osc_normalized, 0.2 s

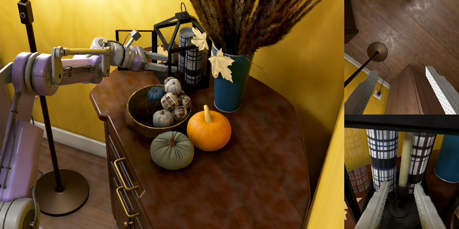R 414 -777 70, -12 -92 -38, -99 13 0, 42. L 531 -87 261, 0 0 -100, 0 100 0, 80. Camera -895 -207 1235, 66 -29 -70, -39 -92 2

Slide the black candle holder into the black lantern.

[0.023, 0.179, 0.071, 0.000, 0.000, 0.000, -0.05, 0.000, 0.000, 0.000, 0.000, 0.000, 0.000, -1.00]
